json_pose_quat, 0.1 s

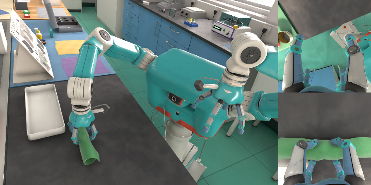R 594 -138 30, 0 -1 -100, 93 37 0, 49, tips 0 -29 124, 30 0 124, 0 33 124, -34 0 124. L 378 228 241, 0 0 -100, 0 -100 0, 126, tips 0 73 123, 73 0 123, 0 -73 123, -73 0 123. Base. Camera 890 309 605, -66 -49 -57, -65 75 12
{"right": {"position": [0.594, -0.138, 0.030], "rotation": [0.003, 0.563, 0.827, -0.003], "gripper": 0.049, "thumb": [0.000, -0.029, 0.124], "index": [0.030, 0.000, 0.124], "middle": [0.000, 0.033, 0.124], "ring": [-0.034, 0.000, 0.124]}, "left": {"position": [0.378, 0.228, 0.241], "rotation": [0.000, -1.000, 0.000, 0.000], "gripper": 0.126, "thumb": [0.000, 0.073, 0.123], "index": [0.073, 0.000, 0.123], "middle": [0.000, -0.073, 0.123], "ring": [-0.073, 0.000, 0.123]}, "base": [0.000, 0.000, 0.000]}

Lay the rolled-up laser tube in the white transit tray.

{"right": {"position": [0.594, -0.140, 0.065], "rotation": [0.006, 0.566, 0.824, -0.001], "gripper": 0.034, "thumb": [0.000, -0.007, 0.115], "index": [0.002, 0.000, 0.111], "middle": [0.000, 0.004, 0.112], "ring": [-0.004, 0.000, 0.112]}, "left": {"position": [0.377, 0.228, 0.241], "rotation": [0.000, -1.000, 0.000, -0.001]}}
